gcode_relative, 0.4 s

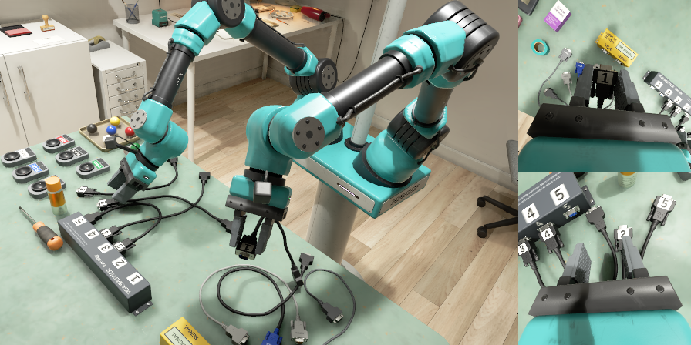R 771 -157 69, 71 -15 -69, -21 -98 -1, 47. L 743 320 271, 47 31 -82, 55 -84 0, 33. Camera 1075 669 765, -56 -58 -59, -76 64 10

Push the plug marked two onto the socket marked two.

T1 G91 G1 X-6.5 Y-19.8 Z-1.8 A-0.2 B-0.9 C-2.3 S46.9
T2 G91 G1 X0.0 Y0.0 Z0.0 A0.0 B0.0 C0.0 S0.2
